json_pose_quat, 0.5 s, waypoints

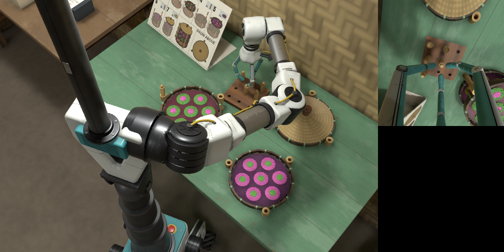R 637 -199 108, 0 0 -100, -87 50 0, 29, tips 0 -21 199, 18 11 199, -18 10 200. Base. Camera -448 -456 1494, 48 24 -84, 38 -92 -5
{"arm": {"position": [0.637, -0.199, 0.108], "rotation": [0.002, -0.501, 0.866, 0.000], "gripper": 0.029, "thumb": [0.000, -0.021, 0.199], "index": [0.018, 0.011, 0.199], "middle": [-0.018, 0.010, 0.200]}, "base": [0.000, 0.000, 0.000]}

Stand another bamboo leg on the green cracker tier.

{"arm": {"position": [0.636, -0.198, 0.084], "rotation": [0.002, -0.497, 0.868, 0.000], "middle": [-0.018, 0.011, 0.200]}}
